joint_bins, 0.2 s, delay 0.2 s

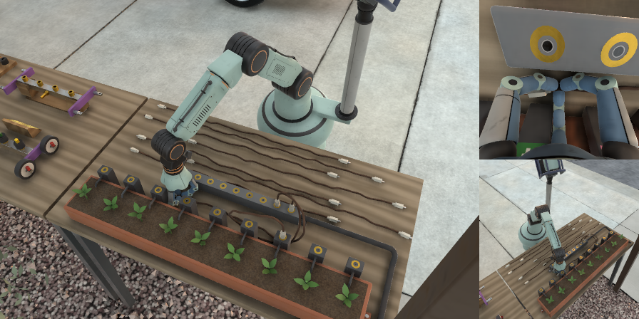R joints 18 28 79 4 61 -84, 532 -169 849, 1 -1 -100, 42 91 0, 6, tips 0 -11 133, 9 5 132, -10 6 133. Torso joints 123. Base. Camera 1095 350 1908, -57 -30 -77, -43 90 -3

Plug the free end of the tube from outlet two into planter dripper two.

125 126 132 129 126 145 0 128 128 128 128 128 128 128 128 128 128 128 128 128
